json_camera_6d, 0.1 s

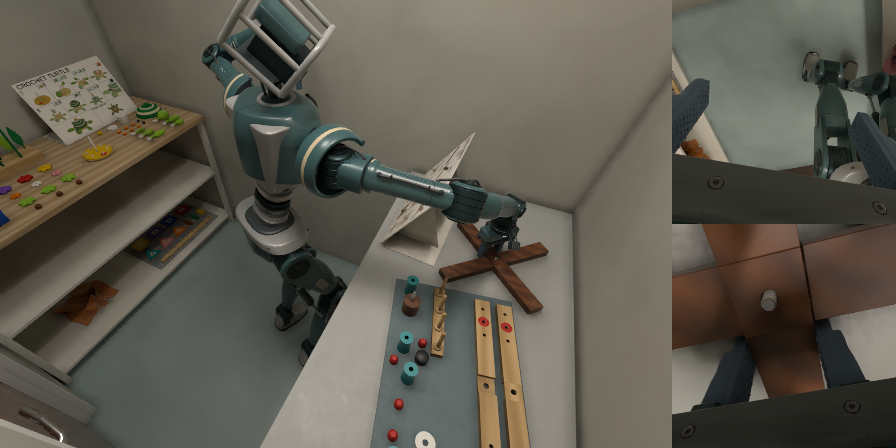R 506 97 1097, 0 70 71, -96 21 -20, 43. L -175 -552 1267, 1 70 72, 60 57 -56, 110. Base. Camera 865, 0 -70 -71
{"right": {"position": [0.506, 0.097, 1.097], "rotation": [0.293, 0.678, -0.674, -0.956, 0.211, -0.203], "gripper": 0.043}, "left": {"position": [-0.175, -0.552, 1.267], "rotation": [0.797, -0.437, 0.416, 0.604, 0.570, -0.558], "gripper": 0.110}, "base": [0.000, 0.000, 0.000]}

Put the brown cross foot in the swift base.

{"right": {"position": [0.506, 0.097, 1.096], "rotation": [0.293, 0.678, -0.674, -0.956, 0.211, -0.203], "gripper": 0.057}, "left": {"position": [-0.175, -0.552, 1.267], "rotation": [0.797, -0.437, 0.416, 0.604, 0.569, -0.558], "gripper": 0.110}, "base": [0.000, 0.000, 0.000]}
